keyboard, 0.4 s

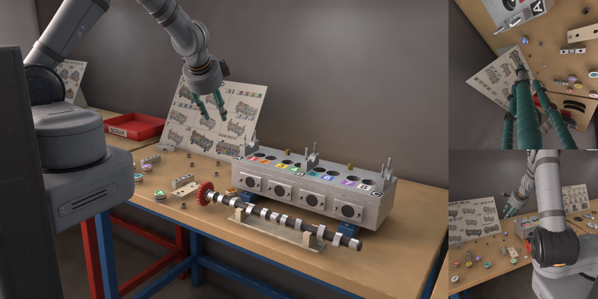R -26 307 1178, 19 78 60, -22 63 -75, 47. Base. Camera 1359, 0 34 94, 100 0 0

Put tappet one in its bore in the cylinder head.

> a94 f46 w45 k11 q5 j3
